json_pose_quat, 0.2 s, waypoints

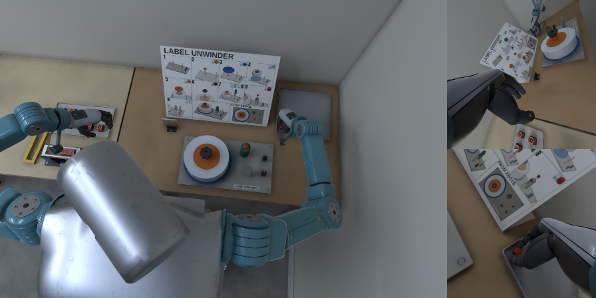R 510 -383 20, 0 0 -100, 93 37 0, 10, tips 15 29 125, 15 65 126, 7 43 75. L 356 257 203, 0 0 -100, -67 75 0, 43, tips 15 -18 124, 21 -76 126, 4 -75 126. Base. Camera 34 -185 1077, 32 3 -95, 10 -100 0
{"right": {"position": [0.510, -0.383, 0.020], "rotation": [0.000, -0.560, -0.829, 0.001], "gripper": 0.010, "thumb": [0.015, 0.029, 0.125], "index": [0.015, 0.065, 0.126], "middle": [0.007, 0.043, 0.075]}, "left": {"position": [0.356, 0.257, 0.203], "rotation": [0.002, -0.357, 0.934, 0.002], "gripper": 0.043, "thumb": [0.015, -0.018, 0.124], "index": [0.021, -0.076, 0.126], "middle": [0.004, -0.075, 0.126]}, "base": [0.000, 0.000, 0.000]}

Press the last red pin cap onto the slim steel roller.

{"right": {"gripper": 0.002, "thumb": [0.015, 0.035, 0.125], "index": [0.016, 0.059, 0.126], "middle": [0.006, 0.043, 0.074]}, "left": {"gripper": 0.042, "index": [0.021, -0.075, 0.126], "middle": [0.004, -0.076, 0.126]}}
